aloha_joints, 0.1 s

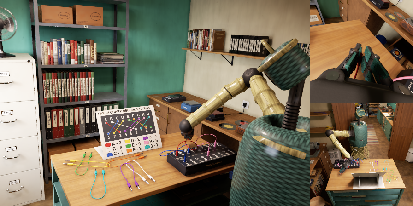R joints 127 42 22 109 -124 -76 -46, 774 -513 898, 36 -73 -58, -89 -46 2, 12. Torso joints 598. Camera -149 907 1575, 64 -72 -26, -74 -67 5
[2.225, 0.726, 0.385, 1.901, -2.165, -1.320, -0.810, 0.11, 0.598]

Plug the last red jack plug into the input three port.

[2.325, 0.744, 0.395, 1.922, -2.081, -1.337, -0.893, 0.00, 0.598]
